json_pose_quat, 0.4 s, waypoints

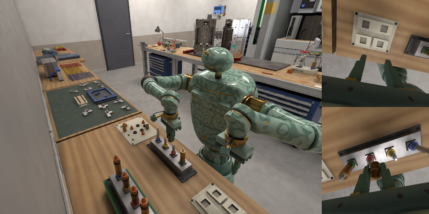R 450 29 154, 0 0 -100, -7 -100 0, 23. L 424 339 209, 0 -1 -100, 1 -100 1, 40. Base. Camera 865 565 700, -49 -73 -48, -82 57 -2
{"right": {"position": [0.450, 0.029, 0.154], "rotation": [0.000, 0.999, -0.037, 0.002], "gripper": 0.023}, "left": {"position": [0.424, 0.339, 0.209], "rotation": [0.005, 1.000, 0.004, -0.001], "gripper": 0.040}, "base": [0.000, 0.000, 0.000]}

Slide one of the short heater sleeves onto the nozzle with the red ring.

{"right": {"position": [0.444, 0.049, 0.155], "rotation": [-0.003, 0.999, -0.037, 0.003], "gripper": 0.000}}
